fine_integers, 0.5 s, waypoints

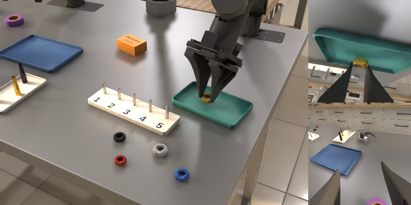R 281 -346 124, 87 40 -30, 44 -89 9, 75. L 442 300 30, 56 -17 -81, 26 97 -2, 25. Camera 1031 459 460, -72 -35 -60, -42 91 -3
28088,-34642,12371,-23027,-6151,-17252,7500,44231,29969,2953,3152,24964,-1344,2483

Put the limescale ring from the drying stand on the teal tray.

28089,-34636,12370,-23026,-6152,-17252,7500,44337,30474,2517,3204,24734,-1299,1483
